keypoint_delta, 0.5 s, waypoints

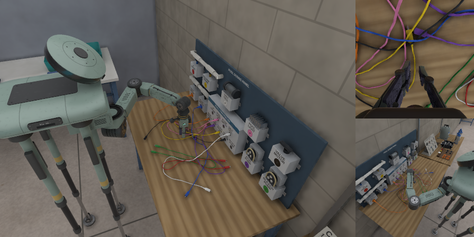R 33 1024 1093, 1 100 0, 17 0 -99, 20. Base. Camera 1072, 0 63 77, 100 0 0

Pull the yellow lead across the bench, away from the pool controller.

R495530499500499501499500500 B500500500
